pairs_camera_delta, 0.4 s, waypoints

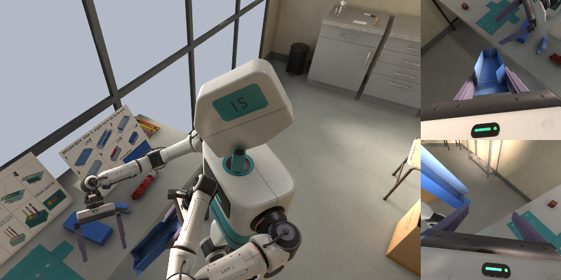R -388 412 998, 29 94 -18, -94 24 -26, 128. L -152 332 947, -53 73 43, -35 -65 68, 72. Base. Camera 1919, 0 -73 -69

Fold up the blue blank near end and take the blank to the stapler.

R: position x=+0 y=+0 z=+1 | L: position x=+0 y=+0 z=+0 rotation rx=-0.1 ry=+0.0 rz=+0.0 grip=-8 | base forward=+4 left=+0 turn_left=-13.1
